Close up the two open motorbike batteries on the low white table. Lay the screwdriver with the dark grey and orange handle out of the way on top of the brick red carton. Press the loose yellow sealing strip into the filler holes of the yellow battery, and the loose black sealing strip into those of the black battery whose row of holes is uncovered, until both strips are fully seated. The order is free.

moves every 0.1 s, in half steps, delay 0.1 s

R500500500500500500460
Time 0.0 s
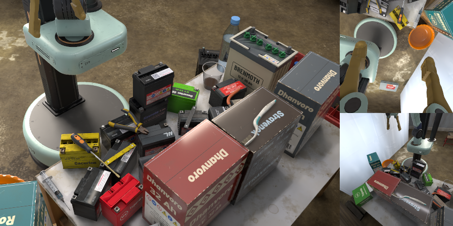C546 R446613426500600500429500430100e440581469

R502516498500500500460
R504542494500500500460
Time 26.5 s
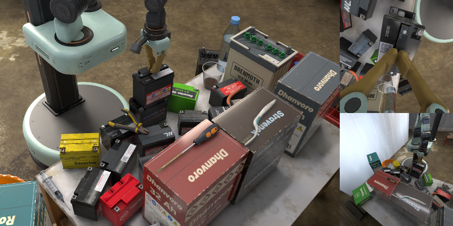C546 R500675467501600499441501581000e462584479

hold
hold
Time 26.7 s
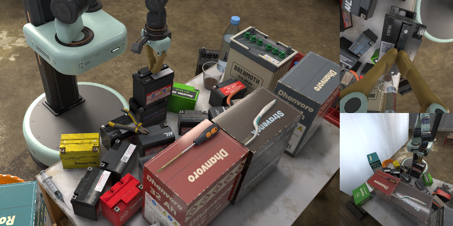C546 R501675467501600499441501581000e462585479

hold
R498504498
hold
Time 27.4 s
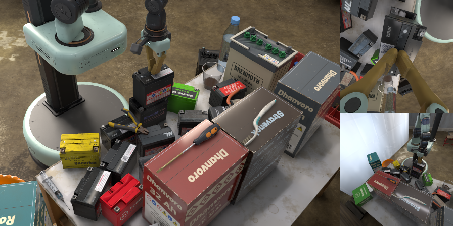C546 R500675466501600499441501581000e462585478

R500496498
R500494500
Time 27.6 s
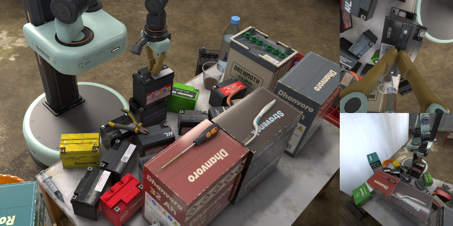C546 R500675466501600499441501581000e462585478

R498496502502500502500
R496500504
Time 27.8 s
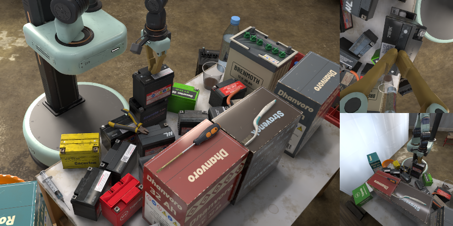C546 R500675466501600499441501581000e462584478

R496500502502500502500
hold
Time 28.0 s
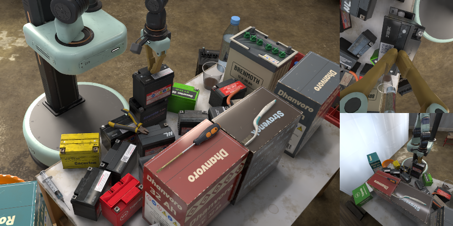C546 R500675467500600500441500581000e462584478

R500500500
hold
hold
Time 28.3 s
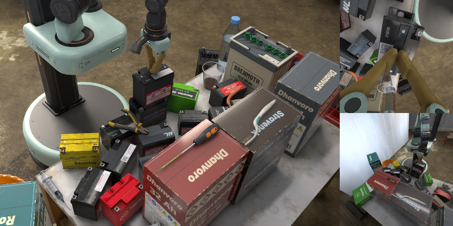C546 R500675467500600501441499581000e462584478

R500504500498500500500
R500510502
R500512502
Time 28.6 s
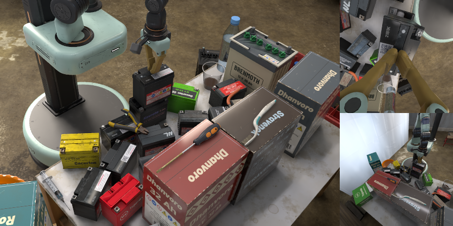C546 R500675467500600500441500581000e462585478

R500512500
R500516500
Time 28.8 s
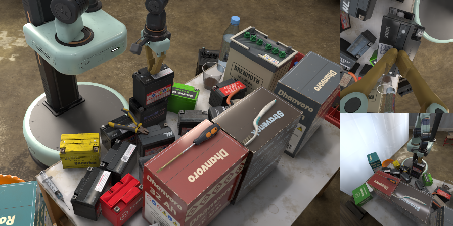C546 R500676467500600500441500581000e462585478

R500520500
hold
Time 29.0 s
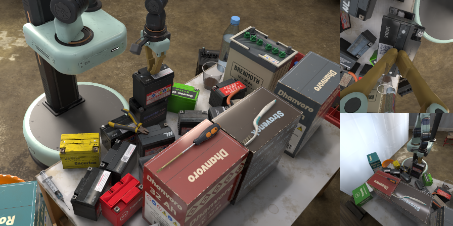C546 R500676467500600500441500581000e462585478

R500522500
hold
hold
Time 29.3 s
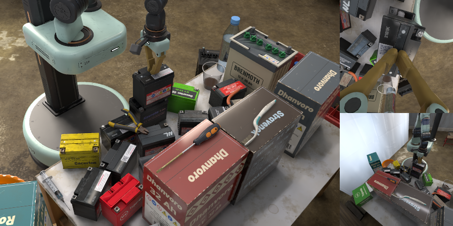C546 R500676467500600500441501581000e463585478

R500524500
hold
hold
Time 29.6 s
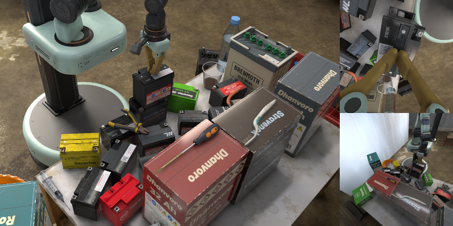C546 R500676467500600500441501581000e463585478

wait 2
R500506500
R500484500500500502540
R500450500500500500540
